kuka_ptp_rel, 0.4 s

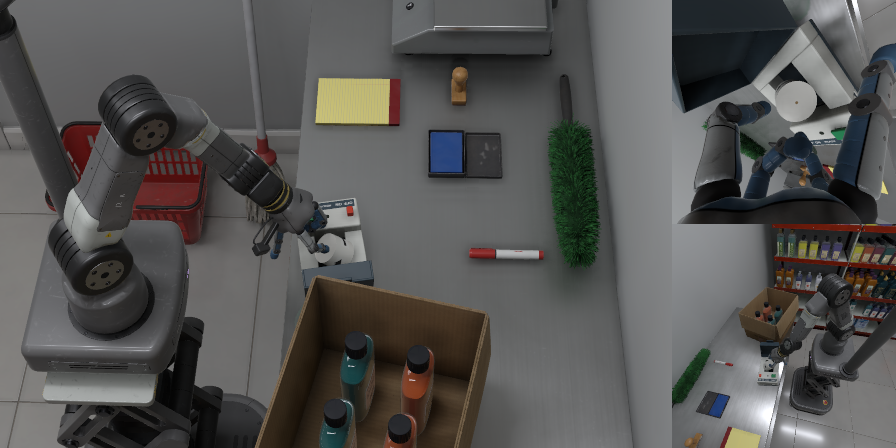R joints -35 22 133 -98 16 28, 367 164 113, 52 2 -85, -17 98 -8, 41, tips 0 -28 123, 96 0 108, 0 26 123, 17 0 79. Torso joints 328. Camera 517 -938 1757, -6 56 -82, 100 5 -4

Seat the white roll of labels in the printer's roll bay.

PTP_REL {A1 0.02, A2 0.00, A3 -0.01, A4 0.04, A5 -0.02, A6 -0.06}
GRIP(28.1)
SET_thumb({thumb_x 0.0, thumb_y 8.4, thumb_z 1.2})
SET_index({index_x 2.0, index_y 0.0, index_z -1.8})
SET_middle({middle_x 0.0, middle_y -5.7, middle_z 1.1})
